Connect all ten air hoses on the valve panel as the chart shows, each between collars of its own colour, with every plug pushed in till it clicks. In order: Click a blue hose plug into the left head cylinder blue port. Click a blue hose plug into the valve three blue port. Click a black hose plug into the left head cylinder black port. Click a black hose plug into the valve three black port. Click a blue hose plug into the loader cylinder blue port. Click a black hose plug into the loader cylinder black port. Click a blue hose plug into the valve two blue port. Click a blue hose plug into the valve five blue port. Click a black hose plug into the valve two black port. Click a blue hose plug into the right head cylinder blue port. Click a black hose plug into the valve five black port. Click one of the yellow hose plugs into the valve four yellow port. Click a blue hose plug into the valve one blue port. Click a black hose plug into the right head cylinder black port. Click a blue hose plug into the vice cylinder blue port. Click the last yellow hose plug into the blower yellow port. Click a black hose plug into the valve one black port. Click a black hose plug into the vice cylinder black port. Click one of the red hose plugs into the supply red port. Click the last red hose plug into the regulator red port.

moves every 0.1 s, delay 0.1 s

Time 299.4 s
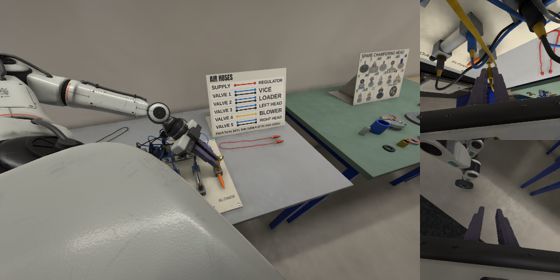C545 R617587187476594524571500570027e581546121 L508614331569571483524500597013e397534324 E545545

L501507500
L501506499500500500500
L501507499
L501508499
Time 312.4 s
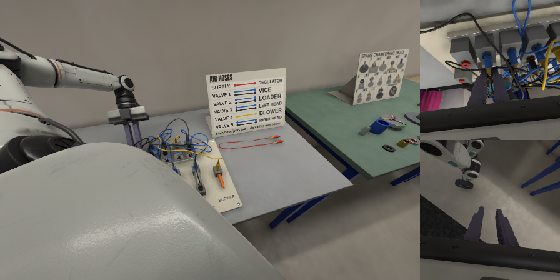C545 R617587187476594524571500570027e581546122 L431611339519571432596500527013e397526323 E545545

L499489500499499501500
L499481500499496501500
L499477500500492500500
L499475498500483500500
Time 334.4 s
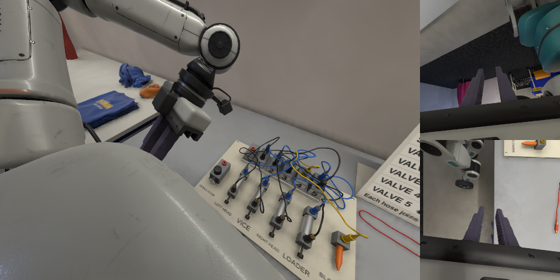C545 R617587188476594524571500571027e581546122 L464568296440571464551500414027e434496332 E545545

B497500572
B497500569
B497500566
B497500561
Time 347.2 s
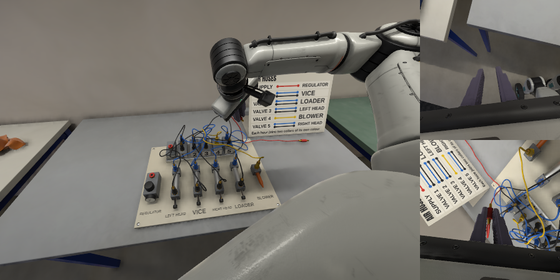C545 R521581358525581553429552453013e577522331 L376587220483594530587500550027e418522131 E470545

R440506496508507516500
R440507496508507517500
R440510497508507518500
R440513497507507518500e457511503
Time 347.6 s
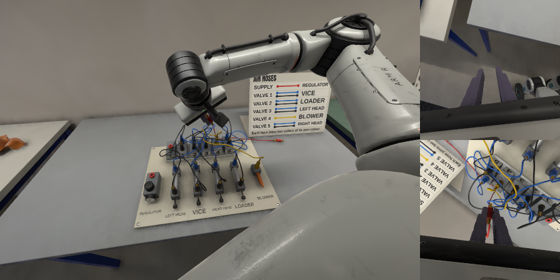C545 R494583357512579561413538468013e556524334 L376587220483594530587500550027e418522131 E470545

R442517497506507519500e459513500
R444521497506507519500e462519499
R452526497505506518500e467524498
R461530498504506517500e476524498
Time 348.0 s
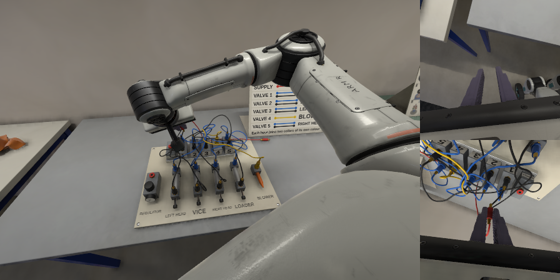C545 R469592355499574567403515482013e538531334 L376587220483594530587500550027e418522131 E470545

R475531499503504512500e484521498
R487529500502502507500
R495521501501500504500
R499513501
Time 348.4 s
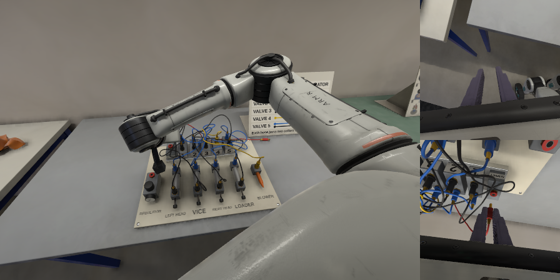C545 R459604354491570570401500488013e533539333 L376586220483594530587500549027e418522131 E470545

R500507500
hold
hold
hold
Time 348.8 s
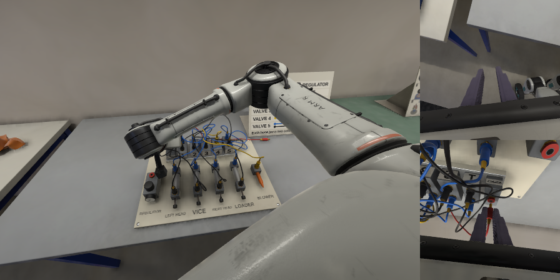C545 R459607354490570570401500487013e533540333 L376586220483594530587500549027e418522131 E470545

hold
hold
hold
hold
R500502500
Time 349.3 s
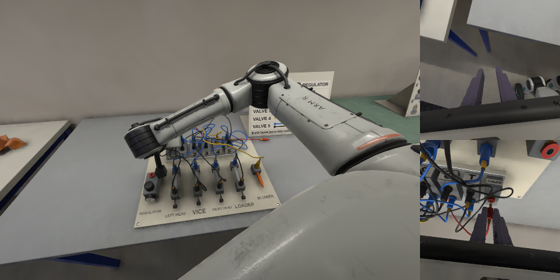C545 R459607354491570570401500487013e533540333 L376586220483594530587500549027e418522131 E470545

R500505501500501499500
R500506501
R500506500
R500505499
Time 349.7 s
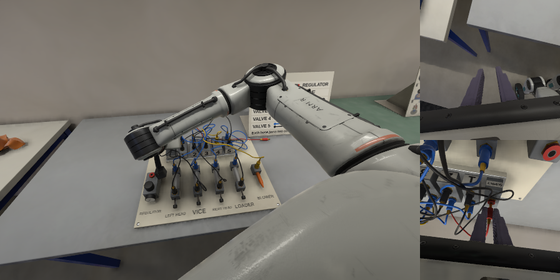C545 R459609355492571570401501488013e532542333 L376586220483594530587500549027e418522131 E470545

R500505500
R501506500
R501508500
R501509500
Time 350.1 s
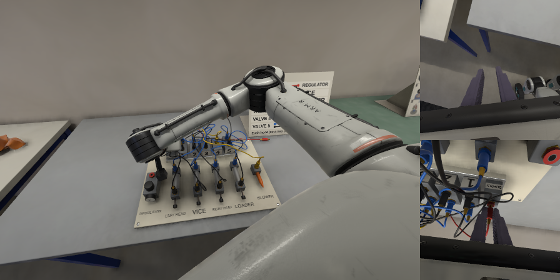C545 R459611355491570571401500488013e532543333 L376586220483594530587500549027e418522131 E470545

R501509500
R501511500
R501513500
R501514500
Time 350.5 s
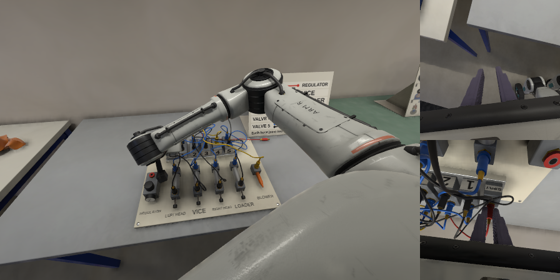C545 R459612355491569572401500488013e531544333 L376586220483594530587500549027e418522132 E470545

R500501501500500500500
R500501500498500500500
hold
hold
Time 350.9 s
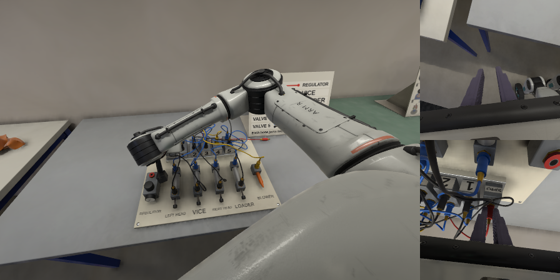C545 R459612355491570571401500488013e532544333 L376586220483594530587500549027e418522131 E470545

hold
R500501500
R500501500499500500514
hold
R501501500499499500500
hold
R500500500
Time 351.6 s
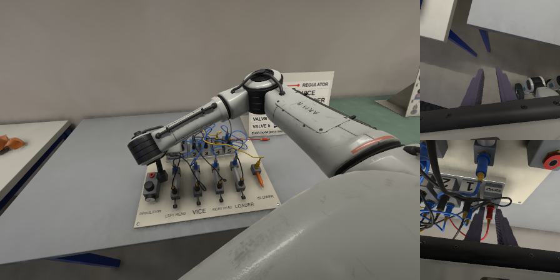C545 R459613355491570571401500487027e532544333 L376586220483594530587500549027e418522131 E470545

R500497497
R500492494
R502483490499500499500
R503475486499500497500
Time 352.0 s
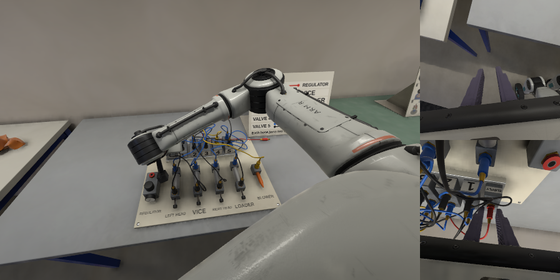C545 R459610353491571570401500487027e532542333 L376586220483594530587500549027e418522131 E470545

R507467488499498493500e499478499
R511459492498496489500e503470499
R518454499496494484500e508468499
R524453506494492479500e511463497
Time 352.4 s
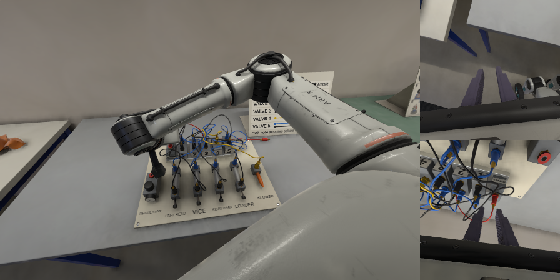C545 R463594348497573568402512482027e534530333 L376586220483594530587500549027e418522131 E470545

R532456512492490477500e518458495
R539461515491489477500e524457493
R546470517491489477500e528465493
R551480518490489477500e529472493
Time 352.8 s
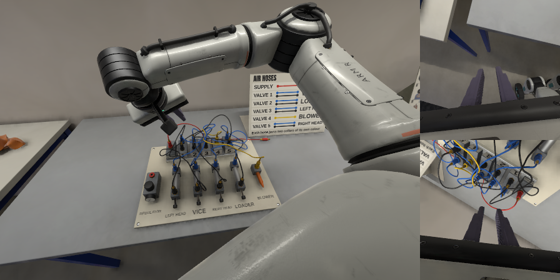C545 R479575354513579560416541464027e545513330 L376586220483594530587500549027e418522131 E470545

R554490519488489477500e530484496
R555497519487489478500e530489497
R556506519486488479500e528494497
R555512519486488480500e527503500
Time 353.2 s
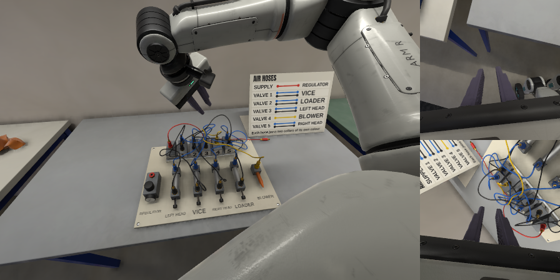C545 R503572362531582548442556441027e558507328 L376586220483594530587500549027e418522131 E470545

R553518518485489481500e524511503
R552522517484489482500e520513504
R550526517483488483500e517515504
R547530516483488484500e514516504
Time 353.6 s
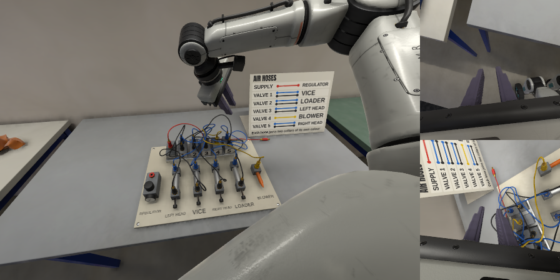C545 R527581370546582535470551420027e568513330 L376586220483594530587500549027e418522131 E470545

R544534515482489485500e510519505
R542537514481489485500e505524507
R538541512480489486500
R534543511480489487500
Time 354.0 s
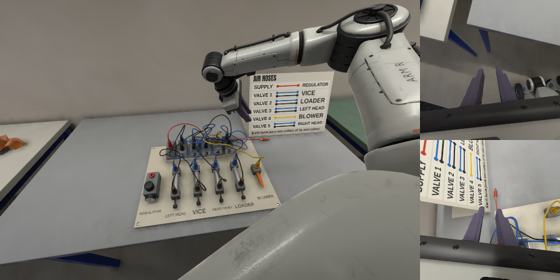C545 R547597376560577520495529404027e570523333 L376586220483594530587500549027e418522131 E470545

R527542509482490489500
R519539506485492492500
R511530504490495495500
R505519502495497497500
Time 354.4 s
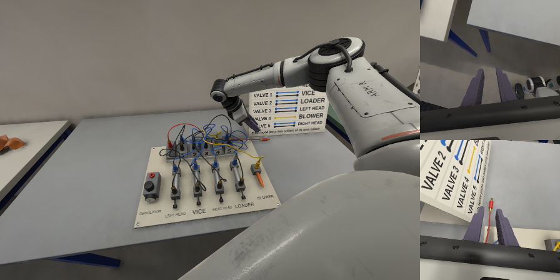C545 R558615379570571508510502400027e565534335 L376586220483594530587500549027e418522131 E470545

R502509500498498499500
R500503500
hold
hold
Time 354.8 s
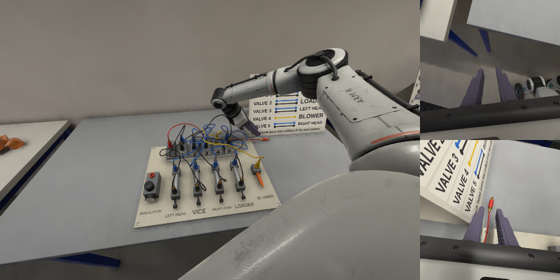C545 R558618380571570507512498401027e564535336 L376586220483594530587500549027e418522131 E470545

R505503500500500500504
R512507500
R518512499501501501500e518509498
R522515499e520508497
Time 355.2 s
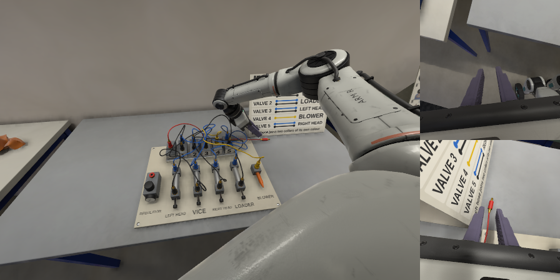C545 R562621380571570507512499401031e568537335 L376586220483594530587500549027e418522131 E470545

R522516499e515505497
R517514500e512510498
R510512500501500500500e510511498
R505511500e504508500
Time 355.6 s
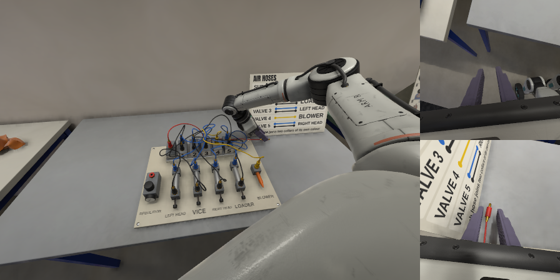C545 R570627379570571507511500401031e574541334 L376586220483594530587500549027e418522131 E470545

R502509500500500500503e499506500
R501506500e500506500
R500503501e500503500
R500502500500500500497
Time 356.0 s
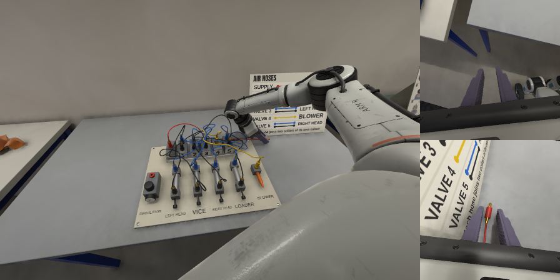C545 R571630379570571507511500401033e574543334 L376586220483594530587500549027e418522131 E470545

hold
R500502500500500500467
hold
hold
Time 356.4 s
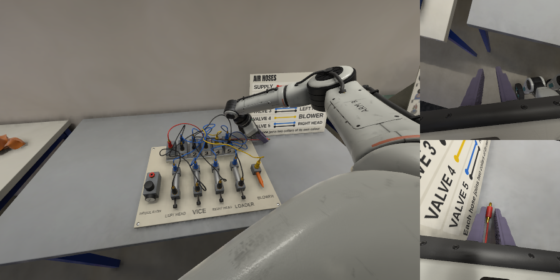C545 R571630380570571508511500401013e574543334 L376586220483594530587500549027e418522131 E470545

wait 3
R500495500
R499486500
R496474499503501502500
R492464496506503503500
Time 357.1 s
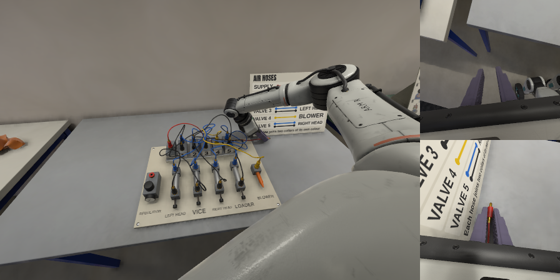C545 R571626379570571508511501401013e576540333 L376586220483594530587500549027e418522131 E470545

R486457493509506505500
R478454490512508507500e514477493
R470455485515509509500e509477494
R463458482516510511500e503481496
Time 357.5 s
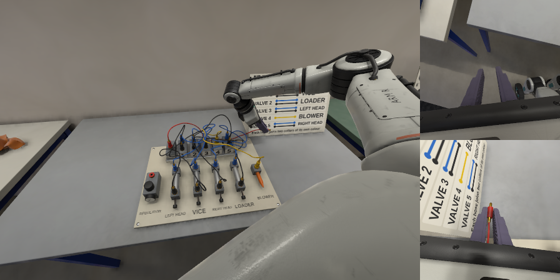C545 R560604375562577516499522402013e582531331 L376586220483594530587500550027e418522131 E470545

R457463480516511512500e497483498
R453469478515512512500e487478500
R450474476514512513500e481478501
R448478475514512514500e476473499
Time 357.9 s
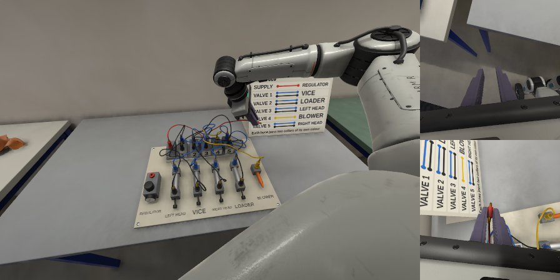C545 R543591367552582525479541411013e578522330 L376586220483594530587500549027e418522131 E470545

R446483474513512514500e472477500
R445486474512512514500e469484501
R444490474512512515500e468488501
R443493473512512516500e465490500
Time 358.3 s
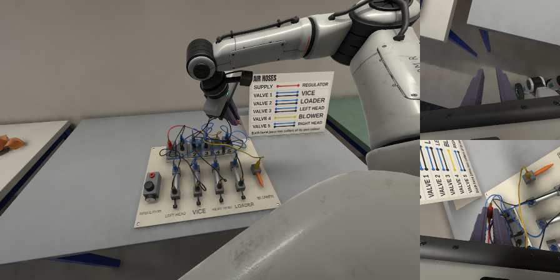C545 R519583355539585535454551427013e564513330 L376586220483594530587500549027e418522131 E470545

R443497473511512517500e463492499
R443499474510512517500e462494498
R443502473509512517500e460497496
R443506473509512518500e459499494
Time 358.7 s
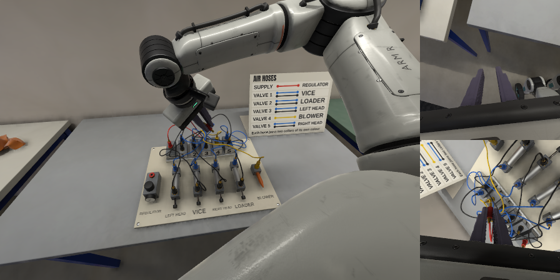C545 R493582343525586544430547447013e546511329 L376586220483594530587500550027e418522131 E470545

R444509474508512519500e459502492
R444512474508512520500e459505490
R446518475507512521500e459510489
R449523476506512521500e462513489
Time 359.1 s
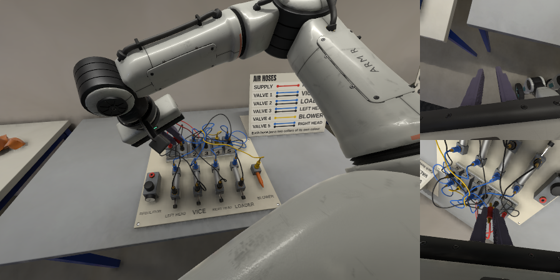C545 R468586331510585551410530467013e526512325 L376586220483594530587500550027e418522131 E470545

R456529480505511520500
R464533484504510518500
R476534490503507514500e480527497
R487531495502504509500
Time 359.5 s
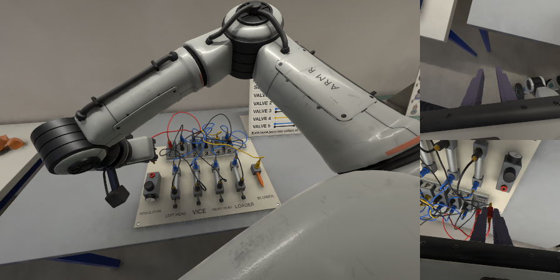C545 R449602322495581558401504486013e513522321 L376586220483594530587500550027e418522131 E470545

R494523499
R499514500500500501500
R500506500
hold
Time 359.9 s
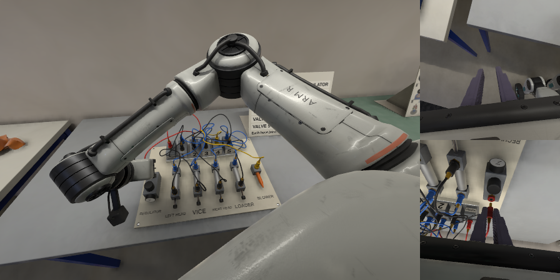C545 R448609321492581558401500487013e511527321 L376587220483594530587500549027e418522131 E470545

hold
hold
R501501500502500500500
R501502500507500501500
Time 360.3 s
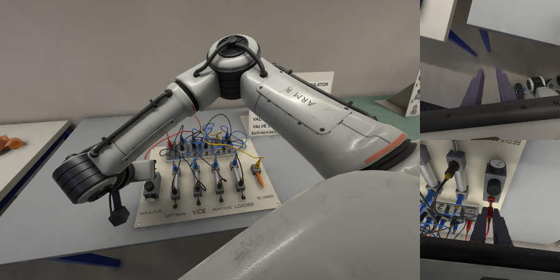C545 R448609322492580559401500487013e511527321 L376587220483594530587500549027e418522131 E470545

R501503499510500501500
R500503499509500501500
R500504499
R500505500
